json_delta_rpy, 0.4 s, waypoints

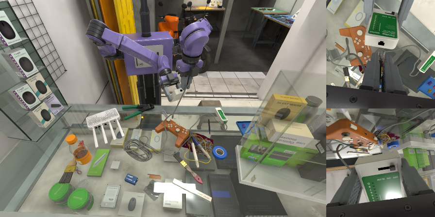R 524 91 1136, 82 23 -53, -27 96 0, 63. L 588 111 1242, -10 -3 -99, -26 97 0, 10. Base. Camera 1117 -86 1608, -73 13 -67, 19 98 -1

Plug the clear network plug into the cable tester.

{"right": {"position": {"x": -0.6, "y": 0.7, "z": 0.6}, "rotation": {"roll": 0.0, "pitch": 0.1, "yaw": -0.1}, "grip": 0.57}, "left": {"position": {"x": -4.1, "y": -3.8, "z": -4.9}, "rotation": {"roll": 0.0, "pitch": 0.0, "yaw": -0.1}, "grip": 0.01}, "base": {"forward": -0.1, "left": 0.0, "turn_left": 0.0}}
